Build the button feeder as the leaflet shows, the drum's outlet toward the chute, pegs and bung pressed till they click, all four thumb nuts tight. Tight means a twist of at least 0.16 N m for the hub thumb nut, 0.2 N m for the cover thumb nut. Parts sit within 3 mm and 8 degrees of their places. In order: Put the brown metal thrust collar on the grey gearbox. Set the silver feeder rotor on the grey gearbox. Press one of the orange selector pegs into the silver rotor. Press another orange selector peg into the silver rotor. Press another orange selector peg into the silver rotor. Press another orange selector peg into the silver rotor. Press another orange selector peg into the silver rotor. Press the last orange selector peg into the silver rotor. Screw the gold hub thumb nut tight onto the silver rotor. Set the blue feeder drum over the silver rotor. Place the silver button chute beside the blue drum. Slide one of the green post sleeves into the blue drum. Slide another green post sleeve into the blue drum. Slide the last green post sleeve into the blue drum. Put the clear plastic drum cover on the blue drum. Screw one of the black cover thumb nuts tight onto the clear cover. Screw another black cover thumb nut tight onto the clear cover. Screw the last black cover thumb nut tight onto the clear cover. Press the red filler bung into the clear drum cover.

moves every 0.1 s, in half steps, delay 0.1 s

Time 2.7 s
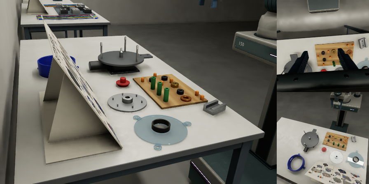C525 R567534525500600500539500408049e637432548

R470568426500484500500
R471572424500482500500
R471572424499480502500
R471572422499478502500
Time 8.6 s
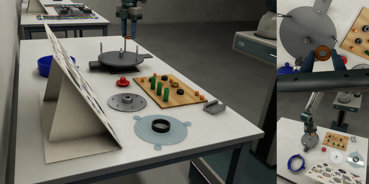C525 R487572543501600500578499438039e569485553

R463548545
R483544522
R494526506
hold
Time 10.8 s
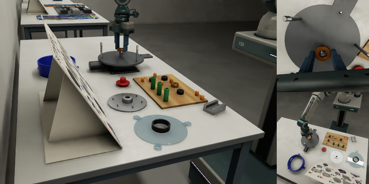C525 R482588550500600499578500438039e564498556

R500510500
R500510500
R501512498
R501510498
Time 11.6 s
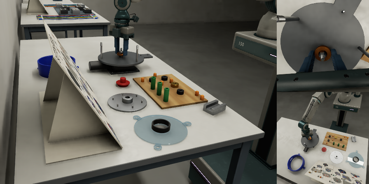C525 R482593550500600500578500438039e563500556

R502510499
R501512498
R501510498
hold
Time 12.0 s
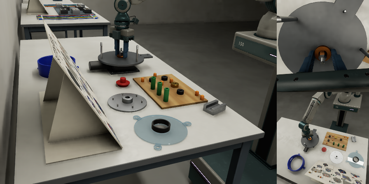C525 R482595550500600500578500438039e563502556

R501502498
hold
hold
R500500500500500500500
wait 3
R501500498500500500511
hold
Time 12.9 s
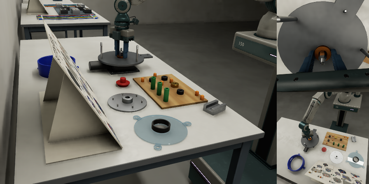C525 R482595550500600500578500438044e563502556

hold
hold
hold
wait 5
R500480500
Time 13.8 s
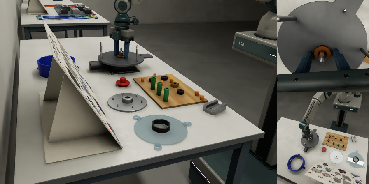C525 R482595550500600500578500438050e563502556

R500458500
R504434493
R509424484499500498500
R512428468
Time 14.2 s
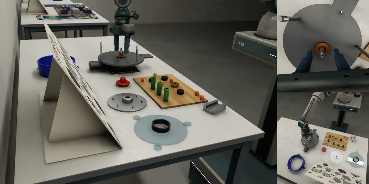C525 R483585549500600500578500438050e565494556

R518446455
R527466437
R537480421
R543498415
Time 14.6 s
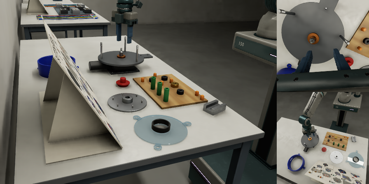C525 R488574537500600499578499438050e569484549

R545510413
R547520416
R548522417
R547524420
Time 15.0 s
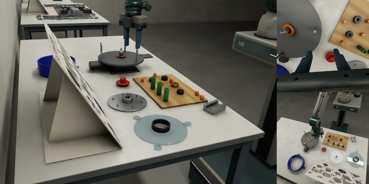C525 R498577519500600499578499438050e573479540

R543526427
R534522443
R524514461
R512506481500500500500
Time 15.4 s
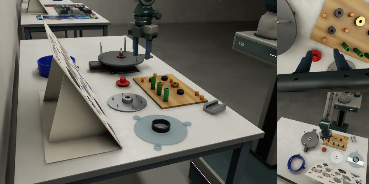C525 R506582504500600500578499438050e575478533

hold
hold
hold
R500500500 B496500495
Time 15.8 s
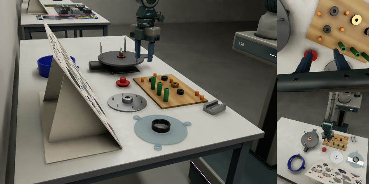C525 R507582503500600500578499438050e576478533

B484500483
B468501466
R504496507 B455502452
B450503447
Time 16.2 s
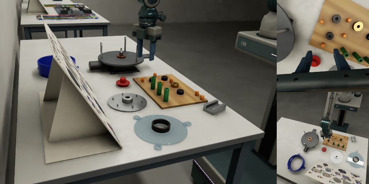C525 R512583517501600500574499433050e585478545

R500500502 B452502450
B462501462
R499500496 B477501479
R496502496 B496500490
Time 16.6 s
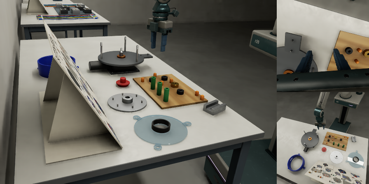C525 R526582545500600499564499423050e599478561

R496504496 B513500488
B528500472
R498502504 B540499453
B550497439
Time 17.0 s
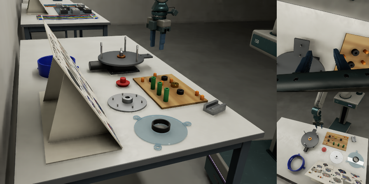C525 R518582553500600500559500420050e589478566

B557496431
R498502502 B560496431
R500500502 B558496435
B552497441
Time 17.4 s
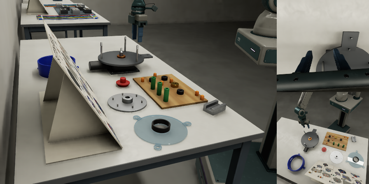C525 R494583589500600500542499409050e566478587

R502498500 B543498451
B531499465
B517499481
R503496495 B507500499
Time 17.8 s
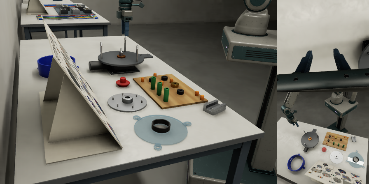C525 R481583615501600499529499404050e555478600

R503496495 B508500516
B517500532
R495504497 B527501546
B535501558
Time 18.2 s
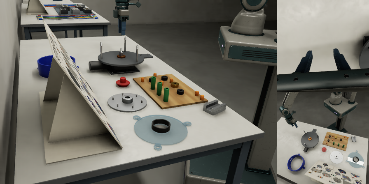C525 R474582606500600499534499406050e546478594

R499500496 B540502566
R500500498 B543503572
B544503574
B543503570
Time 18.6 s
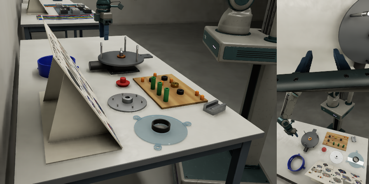C525 R453583572500600499553499415050e525478574

B540502564
B534502556
B526501544
R502498502 B517501529
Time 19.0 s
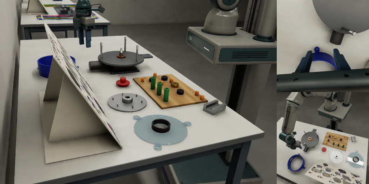C525 R439583538501600500567499426050e511478555

B508500512
R501498506
hold
hold
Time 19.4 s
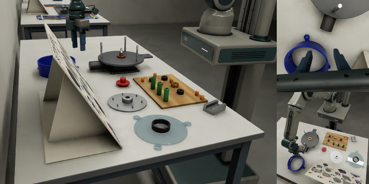C525 R438582532501600500570499429050e509478553

hold
hold
hold
R516498480500500500503
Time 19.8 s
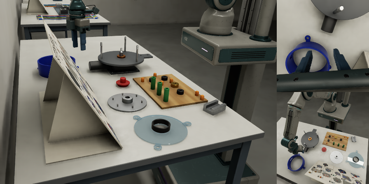C525 R438582532500600500570499428050e509478553

R532498457
R553494430
R566494410
R576492397
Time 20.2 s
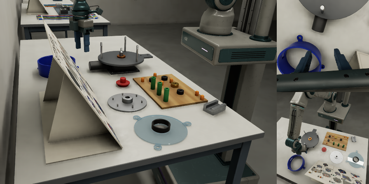C525 R446582521500600500570499428053e514472546

R579494394
R579494394
R579494394500500500500
R580500392
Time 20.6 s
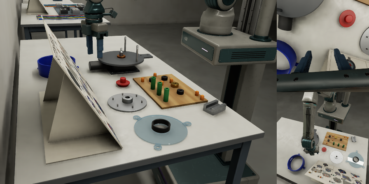C525 R464581498500600500570500428053e523467533

R580506392
R579518396
R576530400500500500500
R569544408
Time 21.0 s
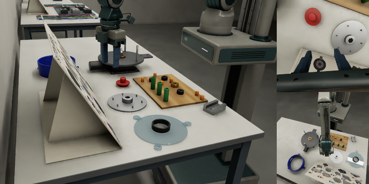C525 R481583475500600500570500428053e530468519

R558554421
R539556450
R518548477
R505528493
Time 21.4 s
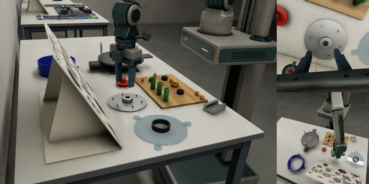C525 R492595460500600500570500428053e532476509

hold
hold
hold
R503514505
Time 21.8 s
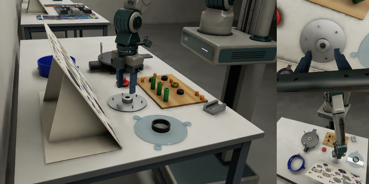C525 R492597460500600500570500428053e531476509

R509528508
R507534505
R504532503
R502532502
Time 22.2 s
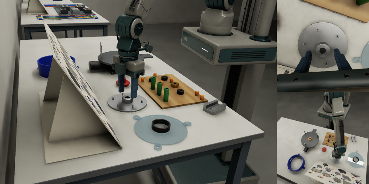C525 R494603461500600500570500428053e530480507

R500530502
R500518500500500502500
hold
hold
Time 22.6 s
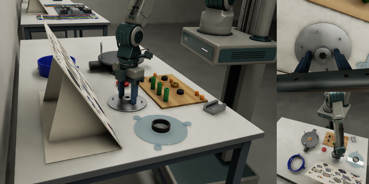C525 R494608461500600500570500428053e530482506

hold
R500500502500500500460
R500500500500500500460
R500500500500500500460
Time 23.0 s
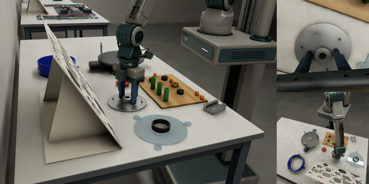C525 R494608461499600500570500428037e530482506

R500500500500500500490
R500500500500500500490
R500500500500500500490
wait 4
R499478504
R498456510
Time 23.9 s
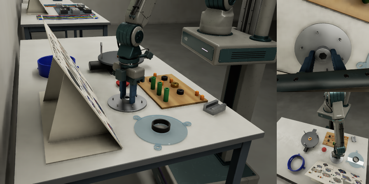C525 R494606461500600500570500428037e530481506

R493434529
R489426553
R486426571
R484434580
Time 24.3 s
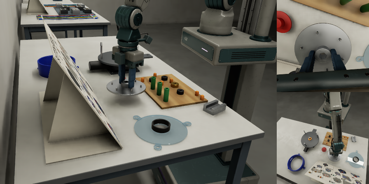C525 R492592472499600500570500428037e532468516

R483442586
R482446590
R484450593
R484452595
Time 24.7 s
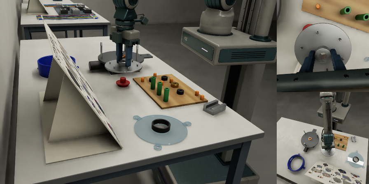C525 R488580491499600500570500428037e534457530

R484456595
R484458595500502498500
R483462597
R483466599
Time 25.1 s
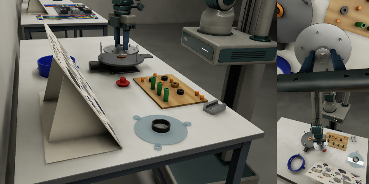C525 R484571512500600500569500428037e536450544

R487472601
R489480602
R494494603
R497510599
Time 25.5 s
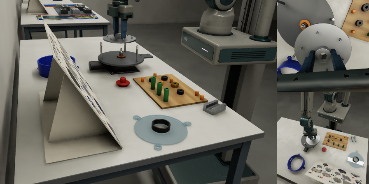C525 R481567534500600500569500428037e539446555

R500530583
R503546563
R503548539
R503540519
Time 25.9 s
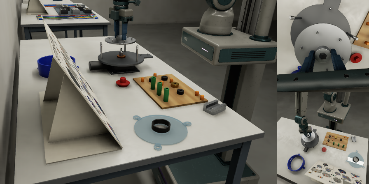C525 R481576549500600500569500428037e534449561

R501522506
R500506500
hold
hold
R500498500
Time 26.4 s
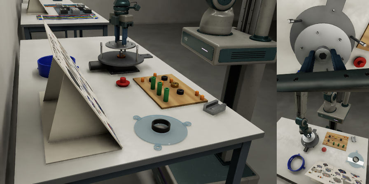C525 R481579549500600500569500428037e532450561

hold
R502500500
R502504502500502502500
R504508503
R504508503
